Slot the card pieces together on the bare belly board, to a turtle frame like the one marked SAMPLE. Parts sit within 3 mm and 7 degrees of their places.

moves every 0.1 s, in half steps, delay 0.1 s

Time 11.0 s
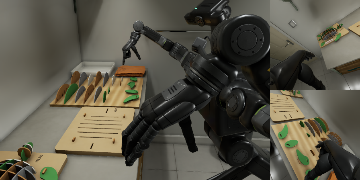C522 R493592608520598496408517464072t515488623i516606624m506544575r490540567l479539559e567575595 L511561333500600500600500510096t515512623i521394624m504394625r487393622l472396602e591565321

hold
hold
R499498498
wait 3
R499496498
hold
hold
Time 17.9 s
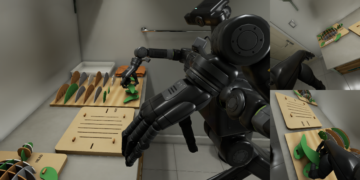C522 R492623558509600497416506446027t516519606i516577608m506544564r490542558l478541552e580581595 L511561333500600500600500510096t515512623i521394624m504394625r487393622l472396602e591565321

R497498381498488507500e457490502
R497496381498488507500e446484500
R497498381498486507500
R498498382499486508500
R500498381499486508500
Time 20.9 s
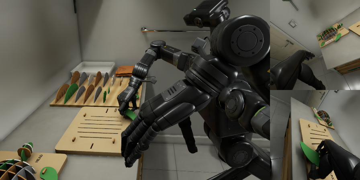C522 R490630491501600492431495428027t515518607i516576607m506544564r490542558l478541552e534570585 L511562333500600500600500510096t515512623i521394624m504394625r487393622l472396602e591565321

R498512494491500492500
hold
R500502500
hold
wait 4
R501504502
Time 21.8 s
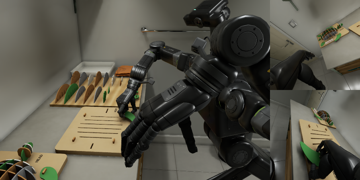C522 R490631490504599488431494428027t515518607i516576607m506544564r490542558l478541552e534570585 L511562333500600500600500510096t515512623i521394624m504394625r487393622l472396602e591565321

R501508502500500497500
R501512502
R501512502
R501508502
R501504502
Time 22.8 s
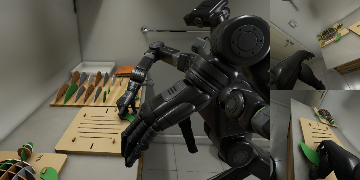C522 R490634490506599488431496428027t515518607i516576607m506544564r490542558l478541552e533571585 L511562333500600500600500510096t515512623i521394624m504394625r487393622l472396602e591565321

Rt500502500i500498500
R501498502t499500500i501500500
R500496500t499499500i500501500
Rt499498501i500501500
R500494500t500497501i499502501
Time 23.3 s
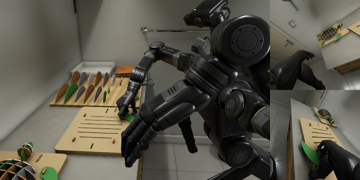C522 R490634490506599488431496428028t515518607i516577608m506544564r490542558l478541552e533571585 L511562333500600500600500510096t515512623i521394624m504394625r487393622l472396602e591565321

R500488503t499496502i499503503
R500468503t499494506i499505507m500499504r500499502l500499502
R500452510t500496506m500500506r500497503l500499504
R504454542501498502500m500499507r500499506l500499503
R508470578502496503500t501499502i500501501m500500506
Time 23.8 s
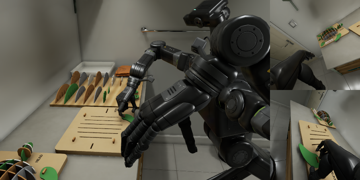C522 R490628491506599488431495428037t514511613i515583615m506544569r490540560l478540555e534570585 L511562333500600500600500510096t515512623i521394624m504394625r487393622l472396602e591565321

R511482606502496503500l500500502e609518544
R513490615502496503500r500500502
R511492616504494502500m500500501r500500502
R509494617505494504500l500500502
R508492616505494504500
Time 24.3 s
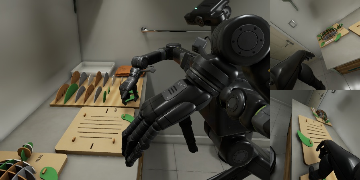C522 R492624517503600491434495425038t515510614i515584615m506543574r490540565l478540557e559574594 L511561333500600500600500510096t515512623i521394624m504394625r487393622l472396602e591565321

R511492616504494502500l501499502
R511492616504494502500
R509494617505494504500e559522496
R508494616505494504500e547524493
R509492613504494502500e536520496
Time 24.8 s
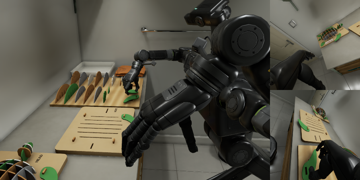C522 R495623546500600494438495422038t515510614i515584615m506543574r490541566l479539559e579580595 L511561333500600500600500510096t515512623i521394624m504394625r487393622l472396602e591565321

R509492613504494502500e526514495
R508498606504496502500e518510497
R505516581504498502500
R503530548503498500500
R501526522
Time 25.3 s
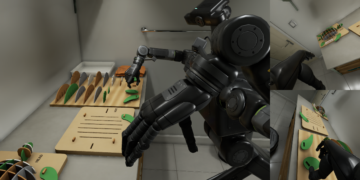C522 R497623570497600496440495420038t515510614i515584615m506543574r490541566l479539559e585584594 L511561333500600500600500510096t515512623i521394624m504394625r487393622l472396602e591565321

R500512507
hold
hold
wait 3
R498498497
hold
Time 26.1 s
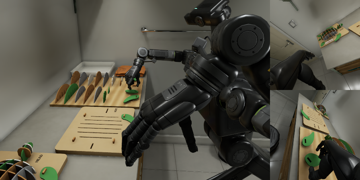C522 R497626572498600497441496420038t515510614i515584615m506543574r490541566l479539559e586584594 L511561333500600500600500510096t515512623i521394624m504394625r487393622l472396602e591565321

hold
hold
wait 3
R497512500
R496526501503498500500
R496534501
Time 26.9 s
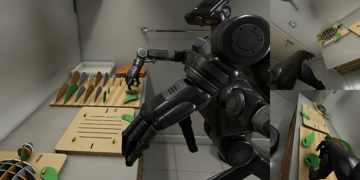C522 R496627571498600497441496419038t515510614i515584615m506543574r490541566l479539559e585584594 L511561333500600500600500510096t515512623i521394624m504394625r487393622l472396602e591565321

R497532500
R499524498
R500516500
R500508500
hold
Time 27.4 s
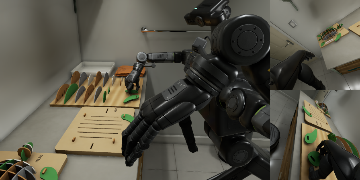C522 R496634571498600498442497419038t515510614i515584615m506543574r490541566l479539559e585583594 L511561333500600500600500510096t515512623i521394624m504394625r487393622l472396602e591565321

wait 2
Rt501505493i501495492
hold
R497502500i501495494
Rt500504498i500495499
Rt500501500i500499500
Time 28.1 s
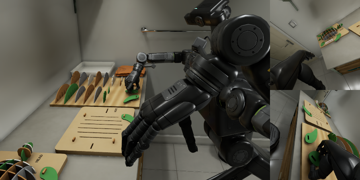C522 R496634571498600498442497419030t516515607i516578608m506543574r490541566l479539559e585583594 L511561333500600500600500510096t515512623i521394624m504394625r487393622l472396602e591565321

Rt500503500i500497499m500500499r500500499l500500499
Rt500504500m500500497r500500497l500500497
Rt501504499i501496499l501500497
Rt501505498i501495499m500500497r500500497
Rm500500497r500500497l501501498
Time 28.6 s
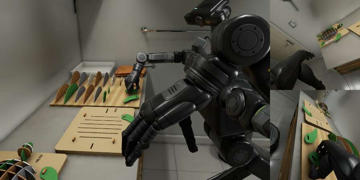C522 R496634571498600498442497419028t516517607i516577607m506543571r491540563l479539557e585583594 L511561333500600500600500510096t515512623i521394624m504394625r487393622l472396602e591565321

Rt500504499m500500497l500500498
R500494500m500500497r499500497l500500498
R499474496500498500500m500500497l500500498
R499452486500492500500
R495456459500480500500m500501498r500501498l500501499
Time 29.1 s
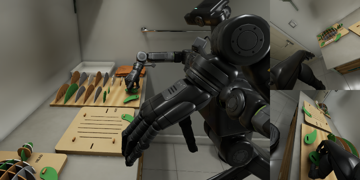C522 R496630570497600498443497418026t516519606i517576608m506543566r490540559l479540553e585583594 L511561333500600500600500510096t515512623i521394624m504394625r487393622l472396602e591565321

R490474436499466498500
R488490422500458497500t500503500i500498500m500501499l500501499
R488496419502458499500t500499500i500499501m500499509r500499508l500499507
R490500426500462500500t500502500i500496501m500499509
R494500455498476501500t501503500i500496501
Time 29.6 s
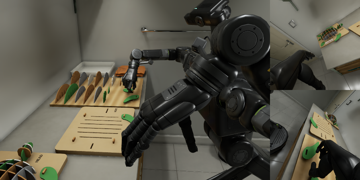C522 R494626555499600498468498405020t516522606i517571607m506543570r490540562l478540556e575579595 L511561333500600500600500510096t515512623i521394624m504394625r487393622l472396602e591565321

Ri501495500
Rt501503500i501495500
Rt500503500i500495500
R500498500500500500500t500503500i500495500
Rt500503500i500495500
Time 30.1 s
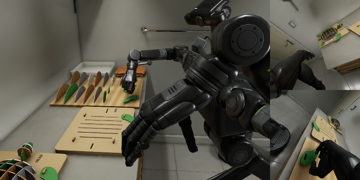C522 R493626551498600497476497403012t517527606i518564608m506543574r490540566l478539560e571578595 L511561333500600500600500510096t515512623i521394624m504394625r487393622l472396602e591565321

Rt500503500i500495500
Rt500503500i500495500
Rt500504500i500495500
R500500500t501504500i501495500
Rt501504500i501495500
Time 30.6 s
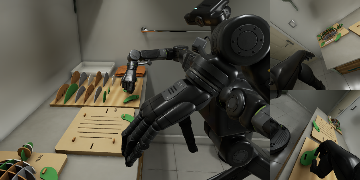C522 R493626551498600497476497403003t517532606i518557608m506543574r490540566l478539560e571578595 L511561333500600500600500510096t515512623i521394624m504394625r487393622l472396602e591565321

Rt500504500i501495499
hold
R500498500t499500500i499505500
R498482507502506499500t500494500i498512500
R496462515500514497500t500490499i498517500
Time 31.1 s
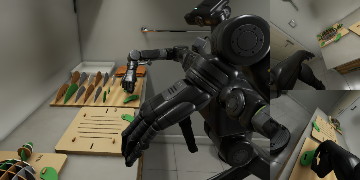C522 R493626551499600497475497403000t517536606i519555608m506543574r490540566l478539560e571578595 L511561333500600500600500510096t515512623i521394624m504394625r487393622l472396602e591565321

R493462525502524496500t499485501i497518500
R494476532502532493500t498483504i497518504
R492492536501536492500t498487507i498513507
R490502537501536492500t498491505i499509506
R490506537502536493500t498495503
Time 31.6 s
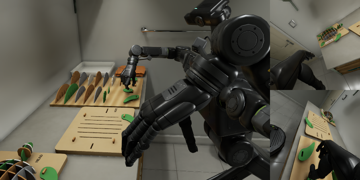C522 R492620558503600498453500412032t516515611i515581613m506543574r490540566l478539560e573578595 L511561333500600500600500510096t515512623i521394624m504394625r487393622l472396602e591565321

R492508536502536493500t499497502i500501501
R492508536502538493500
R492508536502538493500t501499501
R491506539504538492500
R491506539504536492500
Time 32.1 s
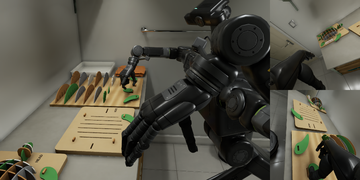C522 R490623567509600498428505431037t515511614i515583615m506543574r490540566l478539560e577579595 L511561333500600500600500510096t515512623i521394624m504394625r487393622l472396602e591565321

R490508537502536493500e508504501
R492508536502536493500e507504500
R492508536502536493500e506504501
R492506536502536493500e503500500
R493504525504526495500
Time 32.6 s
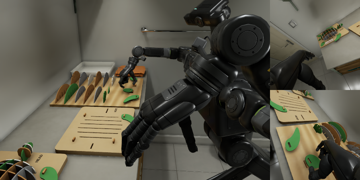C522 R488625576515599497411512456038t515510614i515583615m506543574r490540566l478539560e578579595 L511561333500600500600500510096t515512623i521394624m504394625r487393622l472396602e591565321

hold
R498500501
hold
hold
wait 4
R500512500
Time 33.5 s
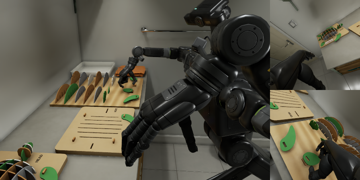C522 R488625578516599497408514464038t515510614i515583615m506543574r490540566l478539560e578579595 L511561333500600500600500510096t515512623i521394624m504394625r487393622l472396602e591565321

R500526500
R500534500
R500532500
R500526500
R500518500
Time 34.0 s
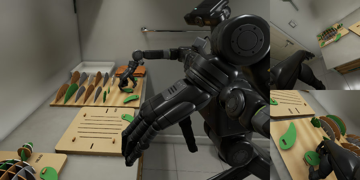C522 R488632578516599497408514464038t515510614i515583615m506543574r490540566l478539560e578579595 L511561333500600500600500510096t515512623i521394624m504394625r487393622l472396602e591565321

hold
hold
hold
R500506500t501505493i501496493
R500510500
R500512500t501505494i501496494
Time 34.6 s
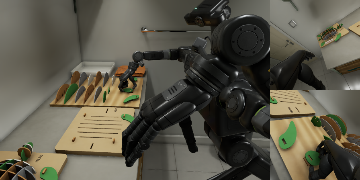C522 R488634578516599497408513464033t516513611i516580611m506543574r490540566l478539560e578579595 L511561333500600500600500510096t515512623i521394624m504394625r487393622l472396602e591565321

R500508500i500496498
Rt500502500i500498500l501500499
Rt499504500i500496500m500500497r500500497l501500498
Rl501500497
Rt500504499m500500497r500500497
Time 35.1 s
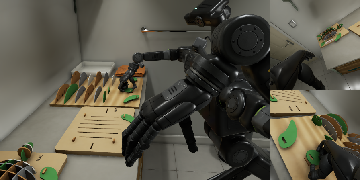C522 R488635578516599497408513464030t516516607i516578608m506543573r490540565l479539559e578579595 L511561333500600500600500510096t515512623i521394624m504394625r487393622l472396602e591565321

Rm500500497r500500497l500500497
hold
Rm500500497r500500497l500500498
Rm500500497r500501497l500501498
hold
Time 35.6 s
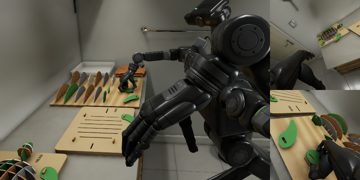C522 R488635578516599497408513464029t516516607i516578608m506543569r490540561l479539555e578579595 L511561333500600500600500510096t515512623i521394624m504394625r487393622l472396602e591565321

Rm500500497l500501498
hold
R499488498m500501498r500501499l500501499
R500460497499498498500
R498440484498490501500
